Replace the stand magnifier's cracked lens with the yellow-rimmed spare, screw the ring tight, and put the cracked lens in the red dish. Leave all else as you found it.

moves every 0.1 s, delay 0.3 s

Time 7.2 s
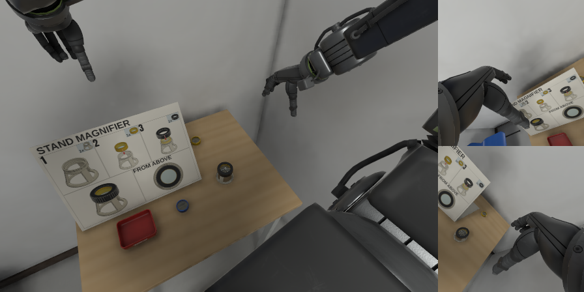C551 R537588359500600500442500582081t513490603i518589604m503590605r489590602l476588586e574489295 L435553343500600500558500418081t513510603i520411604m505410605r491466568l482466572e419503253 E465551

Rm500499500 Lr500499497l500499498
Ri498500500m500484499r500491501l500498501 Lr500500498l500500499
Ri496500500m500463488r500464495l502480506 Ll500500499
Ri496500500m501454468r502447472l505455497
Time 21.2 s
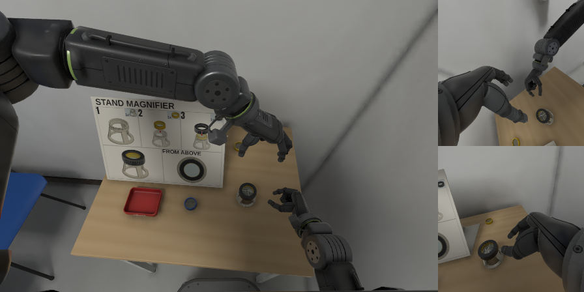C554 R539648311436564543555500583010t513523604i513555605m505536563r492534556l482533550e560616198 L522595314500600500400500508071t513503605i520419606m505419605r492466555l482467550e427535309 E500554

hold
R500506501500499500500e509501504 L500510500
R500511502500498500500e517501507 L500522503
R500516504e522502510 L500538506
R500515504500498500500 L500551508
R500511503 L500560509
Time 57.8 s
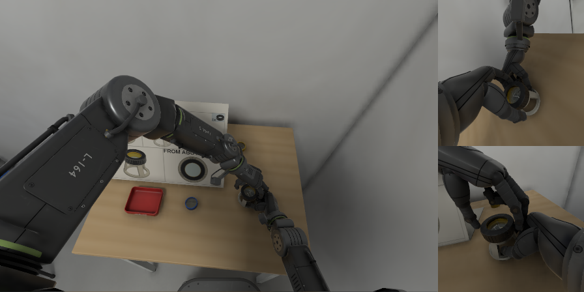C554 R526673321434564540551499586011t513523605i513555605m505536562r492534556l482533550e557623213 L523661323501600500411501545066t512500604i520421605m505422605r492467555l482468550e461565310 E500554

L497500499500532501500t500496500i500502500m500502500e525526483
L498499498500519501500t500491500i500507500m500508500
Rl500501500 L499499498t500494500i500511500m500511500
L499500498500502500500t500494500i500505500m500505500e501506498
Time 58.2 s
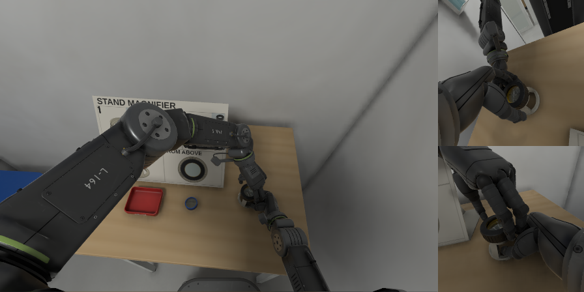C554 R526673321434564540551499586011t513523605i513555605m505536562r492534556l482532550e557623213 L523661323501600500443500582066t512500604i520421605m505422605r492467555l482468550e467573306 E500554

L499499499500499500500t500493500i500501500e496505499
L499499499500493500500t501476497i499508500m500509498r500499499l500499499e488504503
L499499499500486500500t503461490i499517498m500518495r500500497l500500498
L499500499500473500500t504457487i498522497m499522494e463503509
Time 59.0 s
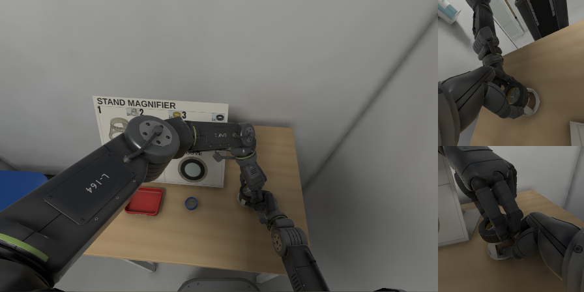C554 R526673321434564540551499586011t513523605i513556605m505536562r492534556l482533550e556623213 L522662323499600500442500581050t512490604i520428605m505428605r492466553l482467548e461578306 E500554

Ri500498500 L500499499500451499500t502470493i499515498m500516497r500500498l500500498
Ri500497500 L501499499500453499500t502476496i499513499m500513498r500500498
L500499498499455499500t501479496i499511499m500512498r499499498l500499498
Rl501499500 L500499499500463499500t501480497i499510499m500511498
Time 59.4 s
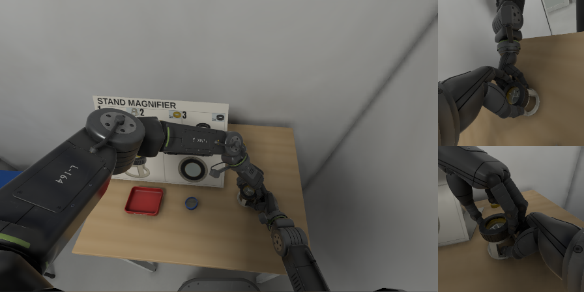C554 R526673321434564540551499586012t513523605i513557605m505536562r492534556l482533550e557623214 L523661323499600501411499545050t513491605i520428605m505428605r492466551l483467546e450575308 E500554

Ri500496500 L499498500500472498500e530465503
L498498501500480499500t501473495i498513499m500514497r500499499l500499499e517482501
Ri500496499l500500501 L498499502501483500500t502468493i498515499m499516497
L498500501501485501500t503465491i498517498m499518496r500499499e504497500
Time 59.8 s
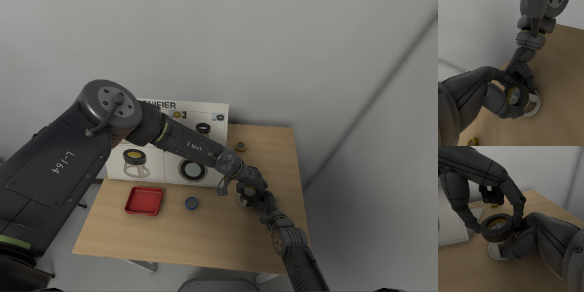C554 R526673321434564540551499586012t513523605i513557606m505536562r492534556l482533549e557623213 L523661322499600500400499497051t513492604i520428605m505428605r492466548l482466543e453562311 E500554

Ri500496499 L498500500501484501500t503464491r500499499
L499500500500477500500e501501500
L500500500500467500500t502465491m500517496e501503499
L500500500500456500500t502468493i498515499m500516497e494515499
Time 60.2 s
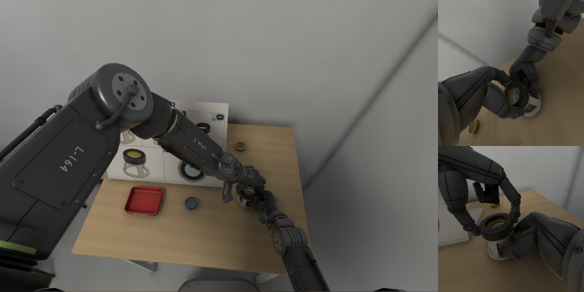C554 R526673321434564540551499586011t513523605i513555605m505536562r492534556l483532550e557623213 L523661323500600500403500475050t513492604i520429605m505429605r492465547l482465543e458556312 E500554

L500500500500448500500t502470494i498514499m500515497e486530497
Rl500501500 L499500499500442500500t502471494i498513499m500514497e479550493
L498499499500438500500t501472495i499512499m500513498e478568485
Rt499500500 L497500498500438501500t501473495e489569479
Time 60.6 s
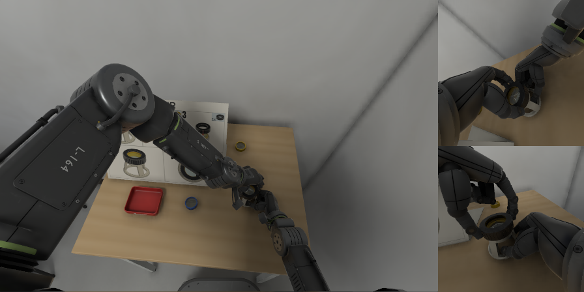C554 R526673321434564540551499586010t513523605i513555605m505536562r492534556l483532550e557623213 L523661323501600500415500447050t513492604i520429605m506429605r492464547l482465542e458558312 E500554

Ri499501500 L496500498499441501500
Ri500502500 L497501498500452501500t502474495i498512499
L499500499501464500500t502473495
L500500499501478500500t502472495i498513499m499514497
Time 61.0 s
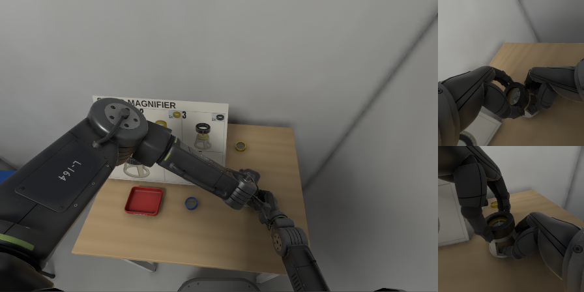C554 R526673321434564540551499586009t513523605i513553605m505536562r492534556l482533550e557623213 L523661323500600500471500404051t513492604i520429605m506429606r492464547l482465542e452579307 E500554

Rt500499500l499499500 L500499500t502471494i499514499m499515497
Lt502470494
Li499515498m500516496
Lt502469493
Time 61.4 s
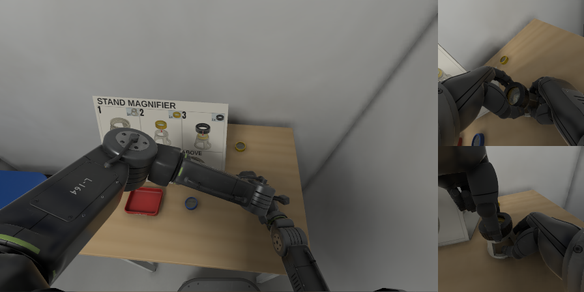C554 R526673321434564540551499586009t512524605i513555605m505536563r492534556l483533550e556623214 L523661323500600499508499400051t513492604i520429605m505428606r492464547l482465542e456585304 E500554

hold
Lt502470494i498514499m500515497e502496502
L499496499
L499494499t502472494i499513499m500514497e502492504
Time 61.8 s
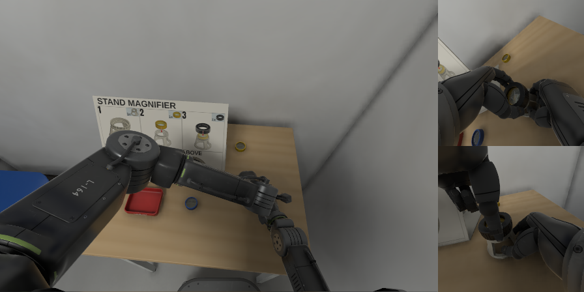C554 R526673321434564540551499586010t513523604i513555605m505536563r492534556l482532550e557623213 L523661323500600500512500401050t513492604i520429605m505429605r492464547l482465542e456586303 E500554

L499493499e502490505
L500493499t502470494i499514499e503491504
Rl501500500 L500492499e503489505
L500492499
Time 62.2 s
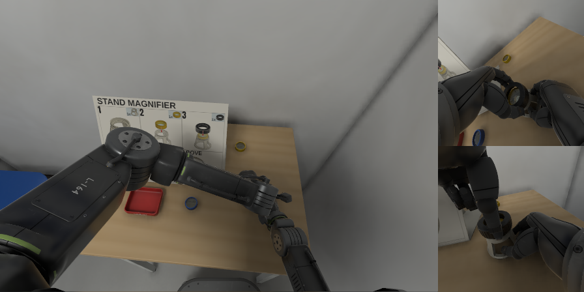C554 R526673321434564540551499586010t513523605i513555605m505536563r492534556l481532550e557623213 L523660323500600500512500401050t513492604i520429606m505429605r492464547l482465542e457583304 E500554

Rl501501500
Lt502469493i498515498m500516496
hold
Lm500516497
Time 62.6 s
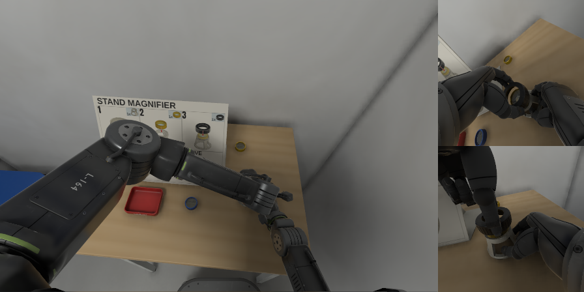C554 R526673321434564540551499586010t513523605i513555605m505536563r492534556l482533550e557623213 L523658323500600500512500401050t513492604i520429606m505428605r492464547l482465542e457580305 E500554

Lm500515497
L499499499t501470494i499514499
R502497500 L496494496t501471494e500490504
R505494501 L490489492e498480508
R510492500l500499500 L478490483e494473511
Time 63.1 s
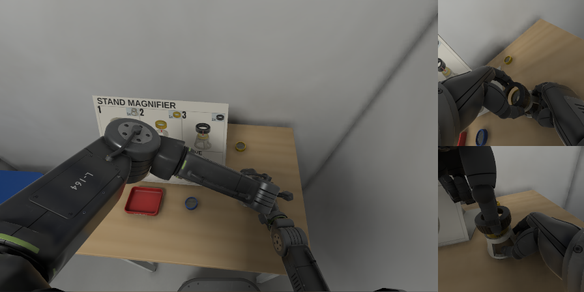C554 R526673321434564540551499586010t513523605i513555605m505536563r492534556l483533550e557623213 L523657323500600500512500401050t513492604i520429605m505429605r492464547l482465542e457580305 E500554

R513491499 L465494475e489470512
R516491496 L459500471500501500500e486475510
R519489496 L459503472500503501500e485482507
R520486503498500496500 L464506475499508501500e483487505
